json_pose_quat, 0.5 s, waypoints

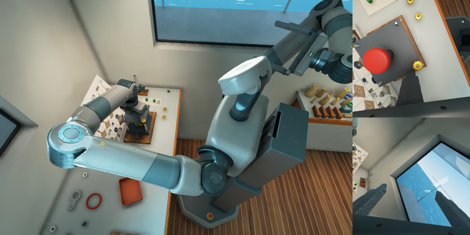R 55 -266 1406, 95 -30 -8, -17 -72 67, 128. L 509 66 992, 0 0 -100, -100 -6 0, 0. Base. Camera 86 430 1783, 26 -50 -82, -89 -45 0
{"right": {"position": [0.055, -0.266, 1.406], "rotation": [0.336, 0.717, 0.158, 0.590], "gripper": 0.128}, "left": {"position": [0.509, 0.066, 0.992], "rotation": [0.002, 0.726, -0.687, -0.001], "gripper": 0.000}, "base": [0.000, 0.000, 0.000]}

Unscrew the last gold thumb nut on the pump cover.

{"right": {"position": [0.055, -0.267, 1.406], "rotation": [0.331, 0.720, 0.154, 0.591]}, "left": {"position": [0.507, 0.017, 0.992], "rotation": [0.001, 0.724, -0.690, 0.000]}}
